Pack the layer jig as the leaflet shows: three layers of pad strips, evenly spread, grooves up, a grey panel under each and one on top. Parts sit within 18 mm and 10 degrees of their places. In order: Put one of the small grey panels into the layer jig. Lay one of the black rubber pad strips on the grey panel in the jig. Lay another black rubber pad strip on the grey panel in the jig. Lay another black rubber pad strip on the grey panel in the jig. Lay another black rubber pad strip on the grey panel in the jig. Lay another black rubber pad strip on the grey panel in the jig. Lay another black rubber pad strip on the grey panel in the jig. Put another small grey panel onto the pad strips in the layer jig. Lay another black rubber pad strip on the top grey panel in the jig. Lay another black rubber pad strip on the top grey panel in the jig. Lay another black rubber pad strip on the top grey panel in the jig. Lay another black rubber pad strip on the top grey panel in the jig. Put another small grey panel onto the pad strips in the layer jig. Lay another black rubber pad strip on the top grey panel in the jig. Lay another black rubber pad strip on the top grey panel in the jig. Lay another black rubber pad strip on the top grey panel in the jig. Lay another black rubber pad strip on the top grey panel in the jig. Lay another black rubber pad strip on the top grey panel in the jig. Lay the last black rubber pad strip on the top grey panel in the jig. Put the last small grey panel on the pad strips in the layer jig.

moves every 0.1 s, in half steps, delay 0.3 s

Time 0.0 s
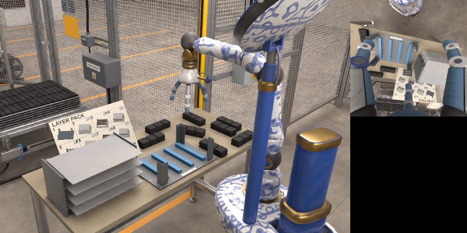C525 R515640586500600500409500458142t500418647i571541647m429541647e585598551

hold
R500494500
R500480500e500482500
R500466500e500464500
R500454500e500456500
R500448500e497458500
R500454500e499458502
R500460500e500458500
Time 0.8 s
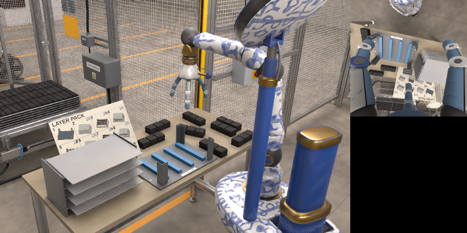C525 R515634586500600500409500458142t500418647i571541647m429541647e585594551

R500464500e503458500
R502474501e504464498
hold
hold
R498500499
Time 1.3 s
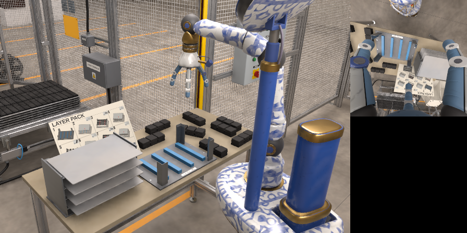C525 R515623586500600500409500458142t500418647i571541647m429541647e585582551

hold
hold
hold
B496502502
B491505505
B486508509
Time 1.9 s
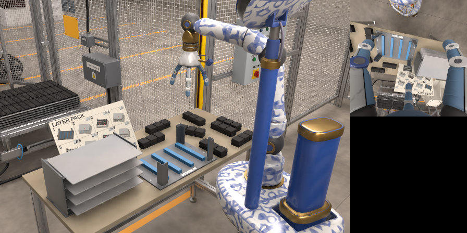C525 R515622585500600500409500458142t500418647i571541647m429541647e585580551

B481511512
B476514514
B473516516
B469518519
B465520521
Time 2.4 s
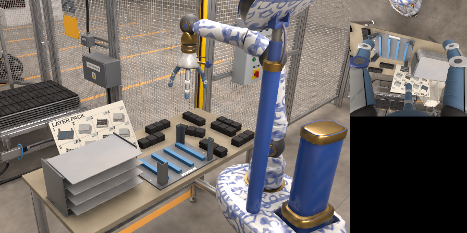C525 R513622577500600499411500455142t500418647i571541647m429541647e584580544

B462521522
B460522523
B459523524
B458524525
B458524526
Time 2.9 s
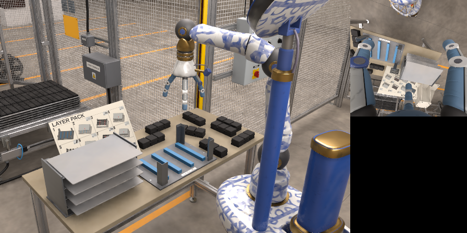C525 R509622550500600500414500449142t500418647i571541647m429541647e582580522

B458523525
B459522524
B462521522
B464520521
B467519520
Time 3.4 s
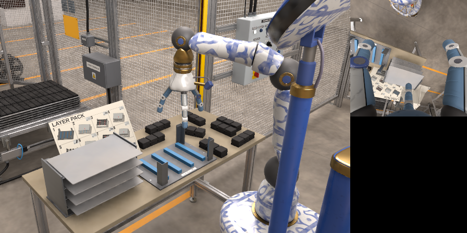C525 R506622515500600500419500441142t500418647i571541647m429541647e582580495

B471517517
B475514515
B479512512
B485509509
B490506507
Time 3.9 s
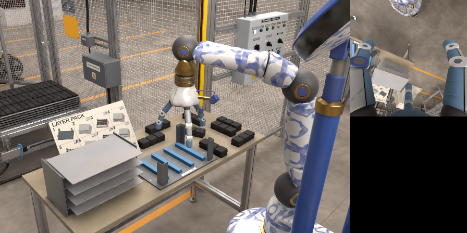C525 R507622485500600500424500435142t500418647i571541647m429541647e584580472

B495503503
hold
hold
hold
hold
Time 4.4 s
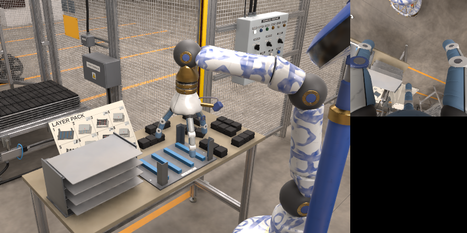C525 R508622474500600500426500432142t500418647i571541647m429541647e585580463

R483512508499510506500t500503500i497498500m503499500
R465526516497522512500t500509500i493496500m507496500
R445538524494534519500t500512500i490494500m510494500
R433548530494544525500t500510500i491495500m509494500
R428556534492550529500t500507500i491495500m509495500
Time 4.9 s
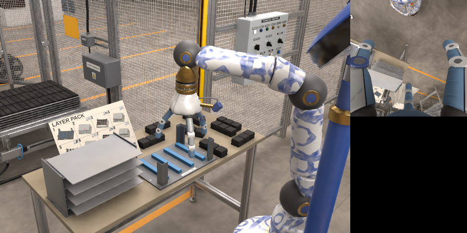C525 R506623475498600499424499435142t500419647i570540647m430540647e585580463

R426558538490552530500t500506500i491495500m509495500
R429556538488552531500t500505500i491495500m509495500
R432556539488554531500t500506500i491495500m509495500
R437554542487554530500t500507500i491495500m509495500
R440554543487554530500t500508500i491494500m509494500
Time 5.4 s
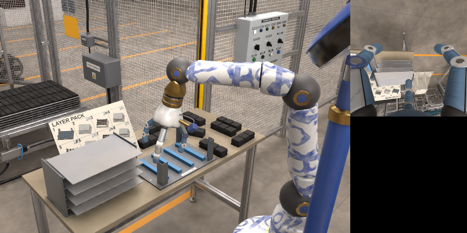C525 R488637483477597498407477471113t500434647i555532647m445532647e580581464

R444556545487554532500t500508500i490494500m510494500
R448554547487552532500t500508500i490494500m510494500
R450554547487552532500t500508500i489494500m511494500
R452556549488552534500t500508500i489494500m511494500
R456554551488552534500t500510500i489494500m511494500
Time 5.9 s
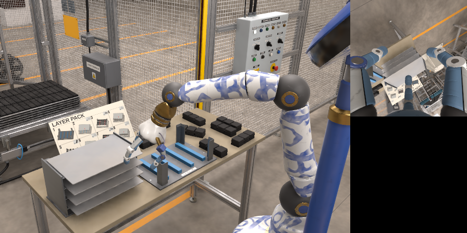C525 R469652495452588504415452522084t500445647i542524647m458524647e574582465

R460554553489550536500t500512499i490494499m510494499
R462558553490550537500t500513499i495497499m505497499
R466558555492548539500t500513500i496498500m504498500
R473558558493548540500i499500500m501500500
R477560560494546542500t500506498i488493496m512493496
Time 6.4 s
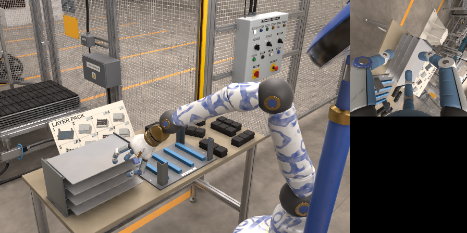C525 R456667509434572523453438562050t500460647i526515647m474515647e564585466

R479562558495544544500t500502500i499499500m501499500
R479562558498542547500t500505498i496497498m504497498
R485562556502536549500t500513496i488493494m512493494
R490560553503532548500t500499501i501501501m499501501
R492554546504526542500t500496502i506504503m494504503
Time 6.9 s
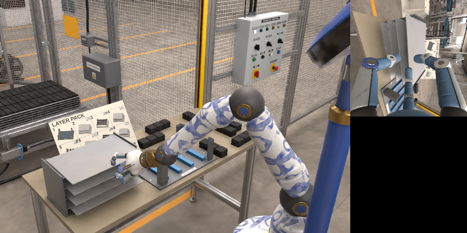C525 R448682526428549549508436576028t500474646i517510645m483510645e546595473

R494546535505520536500
R496532525505514526500
R499520518505508516500
R502512509503504510500
hold
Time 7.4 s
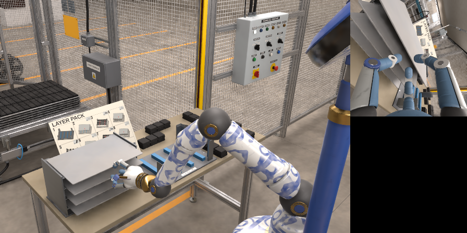C525 R444696540431519570552447567031t500475646i519511646m481511646e527615481

hold
hold
R488502514
R476502528
R471502534
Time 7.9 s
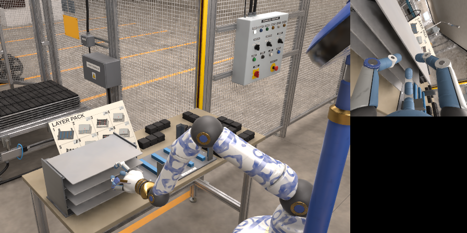C525 R444699542432512573559451564033t500475646i521512647m479512647e524621483

R471502534500500497500
R474500529
R476498525
R481498522
R483500518
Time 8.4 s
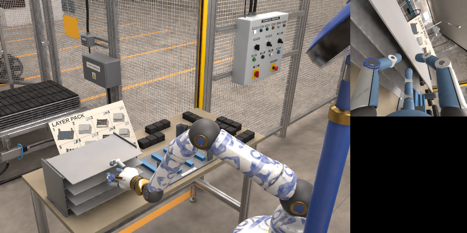C525 R438700549433512573559450563033t500475646i521512647m479512647e522625485

hold
R498500504
hold
hold
Rt500504500i491495500m505497500
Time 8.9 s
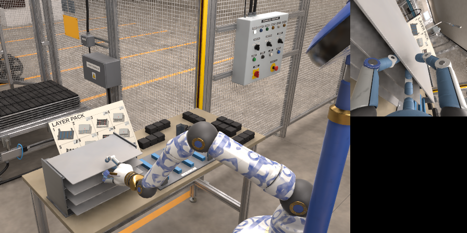C525 R433700554433513573559450563033t500475646i521512647m479512647e521628488

Ri484491493
Ri483490491
Ri483490489
Ri485491488
Ri485491487
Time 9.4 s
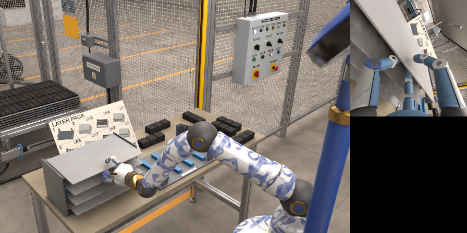C525 R433700554433513573559450563028t500477646i517510647m481511647e521628488

Rt500502500i485491487m503502499
Rt500504500i485492487m505503499
Rt500506500m507505499
Rt500508499m509506498
Rt500508497m510506497
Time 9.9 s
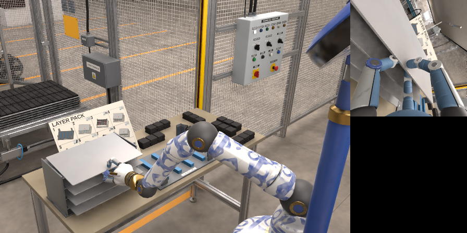C525 R433700555433513573559450563015t500477647i503501638m481508647e521628488

hold
R500496500
R500476500
R503456500500500503500t500499499m502499500
R508446504t500499498m504498499
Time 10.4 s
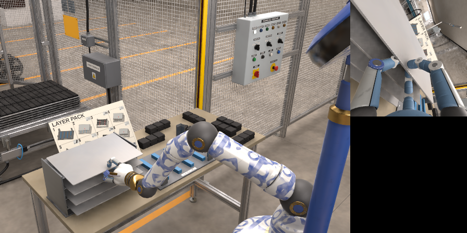C525 R433700554433513573559450563014t500479647i503503638m482510647e521628488

R517450512t500499498m506499499
R538464531t500502498m511503498
R560478547t500505498m515507497
R580490563t500508498m517508495
R590496570
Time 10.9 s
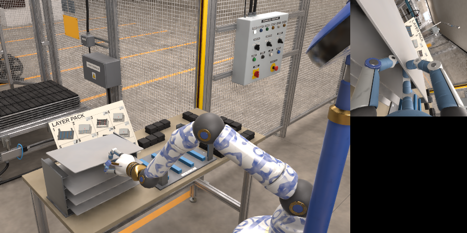C525 R436689556432512573559450564015t500476646i501501637m479506647e526620487

R595498573
R595500573
R595500573
R595500573
R595500573
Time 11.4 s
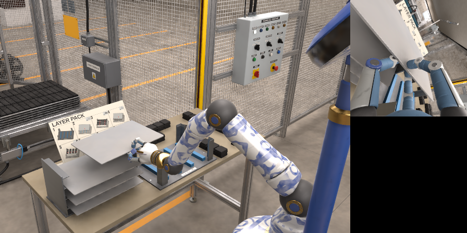C525 R460687574433512573559450563014t500478646i503502637m482509647e536613497

R595500573e538500541
R594500572e540504540
R594502572e542506543
R595504573e542512546
R594512572e540520547
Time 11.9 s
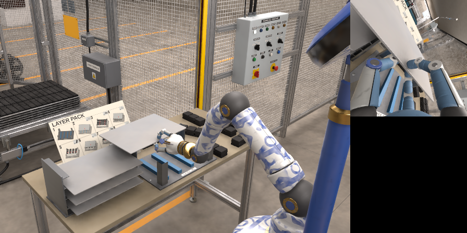C525 R486687594433512573559450563014t500478646i503502637m482509647e548611509

R586530565e534534549
R573542558e527544550
R550554540e515550544
R528558521501500502500e504550535
R513548508
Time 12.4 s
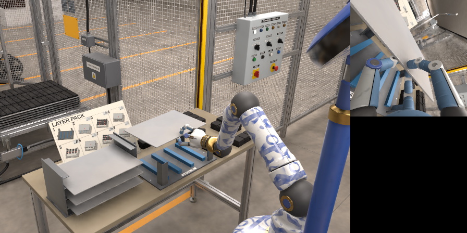C525 R511692613433512573559450563014t500478646i503502637m482509647e559616521

R504534502
R500516500
R499504498
hold
hold
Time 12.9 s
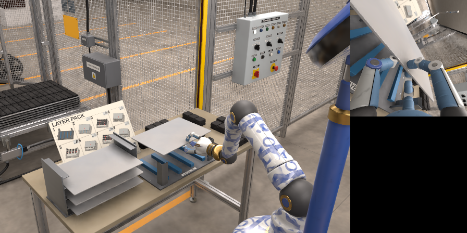C525 R516704618432512573560451563014t500478646i503502637m482509647e561627530

R500516503499504498500
R498532504499508498500
R498538504497508500500
R498538501497504500500
R500540500498500497500
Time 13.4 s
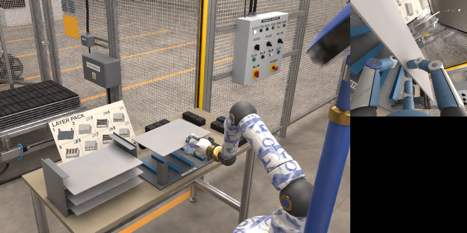C525 R516707618434513574560450562014t500478646i503502637m482509647e560628530

R502542499498500497500
R502548499495500496500
R500556500495500496500
R500558500495500496500e489542508
R502554499495502496500
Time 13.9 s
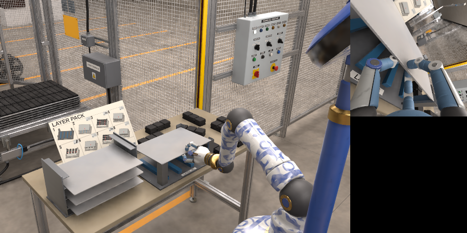C525 R516719618436516575561451562014t500478646i503502637m482509647e558636533

R502542499
R500528497
R499514498
hold
hold
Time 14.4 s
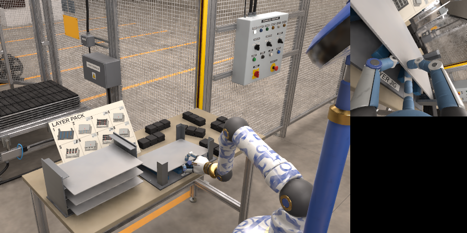C525 R516733618437521575560452564014t500478646i503502637m482509647e557646535

hold
Rt500503500i511506503m502501499
Rt500504500i509505500m503501498
Rt500505500i508505499m503501498
Rt500502500i509506500
Rt500498500i513508504m500501500
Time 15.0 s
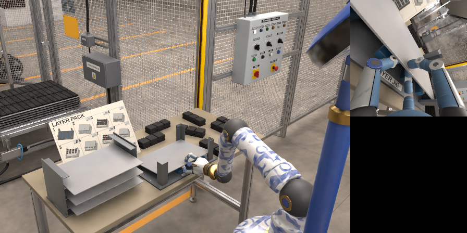C525 R516734618437521575560452564016t500479647i507505638m483510647e556648536

Ri512507504m499500501
Ri507504503m497500502
Rt500499500m496499503
Ri501500501
Rm501499500
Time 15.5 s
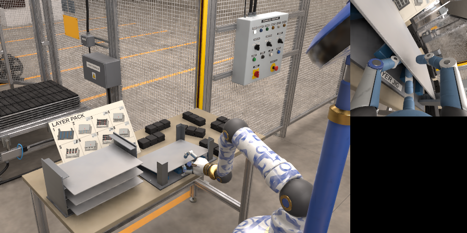C525 R516734618437521575560452564028t500480647i522514641m484510646e556648536

R500500500t500499500
Rm502500498
R502500499
R506500495498498497500
R510500490496498495500t500501500
R510500487496500495500
R512502486494500495500
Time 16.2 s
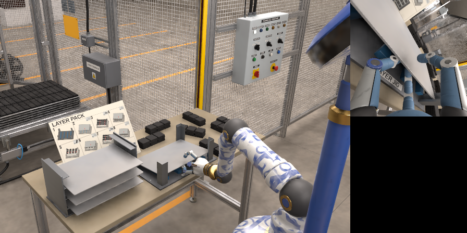C525 R516734618437522575560452564030t500478647i524515642m483509647e556648536

R512512489494500495500m501500500
R511520492495500496500
R508520491498500497500
R509516488
R514510485
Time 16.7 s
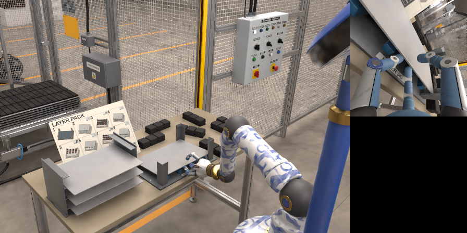C525 R519736615438528573557452567030t500479647i524515642m483509647e557645535

R520504480i500500501
R527494472i499499503
R534488465i499499503
R537472460i499499503e507464492
R530458457498500497500e501446482
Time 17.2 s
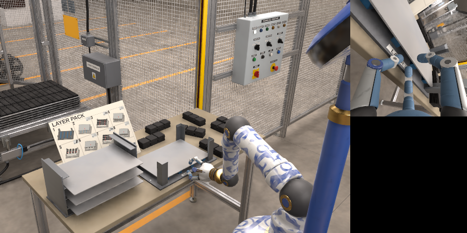C525 R523739610438529573556452567029t500479647i524515643m483509647e558645536

R488450451488504484500e476412451
R444450442478508467500
R418450431469510458500
R412446423463512458500
R408444421459512458500
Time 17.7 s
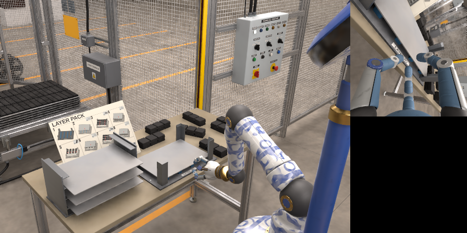C525 R527730598443539572554451569028t500479647i523514646m483509647e557632530

R407444423453510460500
R407444423450506463500
R409444423448502464500
R413446428446498465500
R418450434447494470500e483530528
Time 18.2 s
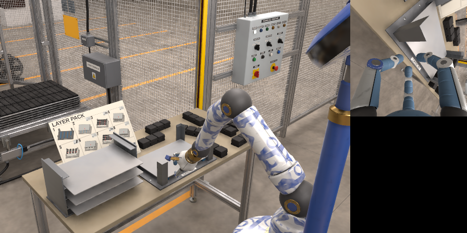C525 R504717577471579554544461581028t500479647i523514646m484509647e547605501

R431458444454490475500
R446466458463490480500
R460476467472492486500
R473486478480494490500
R487492490489496496500
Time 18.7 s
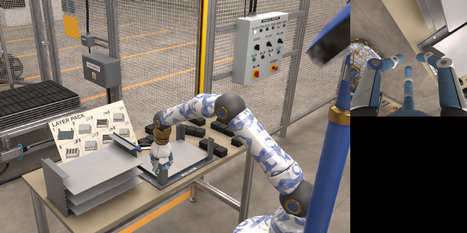C525 R484705559495599513532490594028t500479647i523514646m484509647e543609500

hold
hold
hold
hold
B502498500
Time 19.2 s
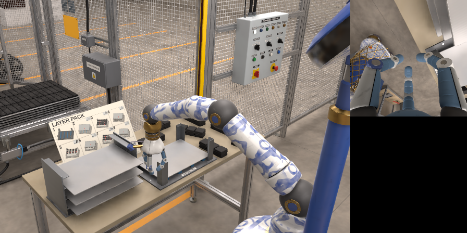C525 R479702554500600501528499596028t500479647i523514646m484509647e538616504

B505495500
B508492500
R500500500 B512489500
B515485501
B518481501
B522478500
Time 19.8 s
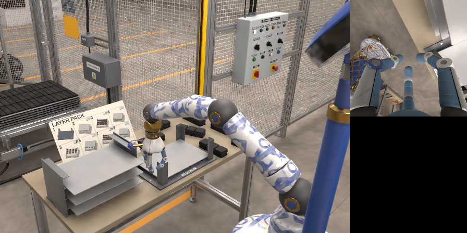C525 R479702557500600501528499596028t500479647i523514646m484509647e538616507

B525476500
B528473500
B531470500
B533467501
B535465501
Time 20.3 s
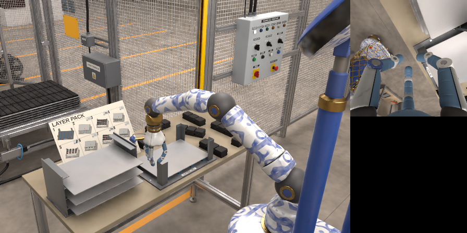C525 R480702570500600501528499596028t500479647i523514646m484509647e539616522

B537463500
B539461500
B541460501
B543459501
B543458500
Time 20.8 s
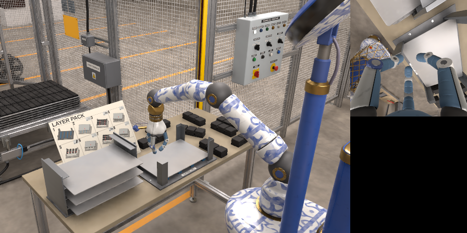C525 R480702598500600501528499596028t500479647i523514646m484509647e540616548

B543457500
B544456501
B545456501
B545456500
B544457500
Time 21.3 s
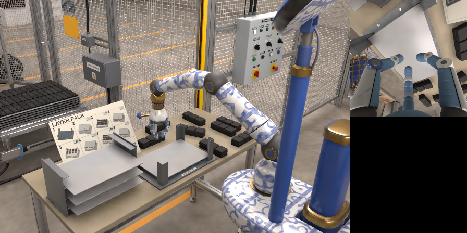C525 R481702630500600501527499596028t500479647i523514646m484509647e541616580

B543458501
B542459501
B540460500
B539461500
B537463501
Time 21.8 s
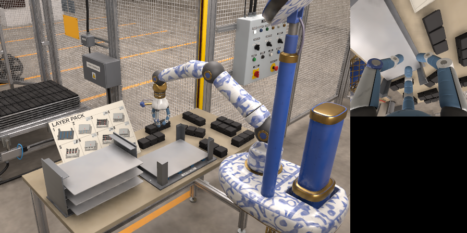C525 R482702664500600500527499596028t500479647i523514646m484509647e542616614

B535465501
B533467500
B531470500
B528473500
B525475501
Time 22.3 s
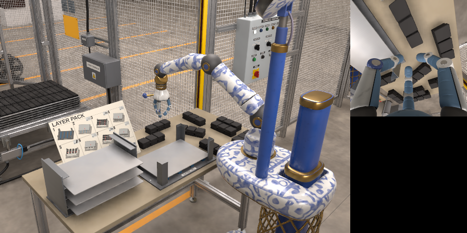C525 R483702694500600500527499596028t500479647i523514646m484509647e543616644

B522478501
B519482500
B516485500
B512488500
B508492500
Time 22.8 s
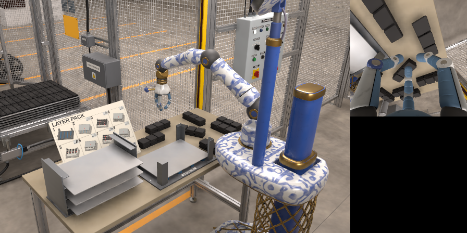C525 R484702714500600500527500596028t500479647i523514646m484509647e543616664

B505495500
hold
hold
hold
hold
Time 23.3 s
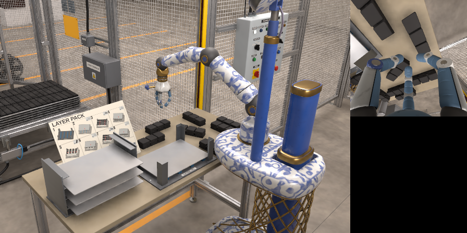C525 R484702723500600500527499596028t500479647i523514646m484509647e543616673

hold
R496520505t500495500i499499500m494504500
R491544512t500489500i504502500m489507500
R487566517500502500500t500485500i509505500m485509500
R487578519t500483500i514508500m484509500
